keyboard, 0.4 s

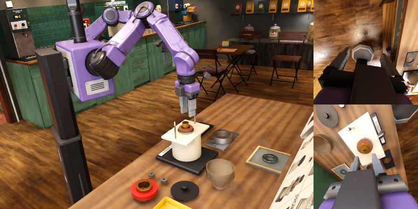R 90 424 940, 0 100 0, -55 0 83, 38. L 53 379 1591, 0 100 0, 52 0 -85, 94. Base. Camera 633, -3 38 93, 100 8 0

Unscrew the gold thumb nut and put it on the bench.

R> a7 f8 s5 e5
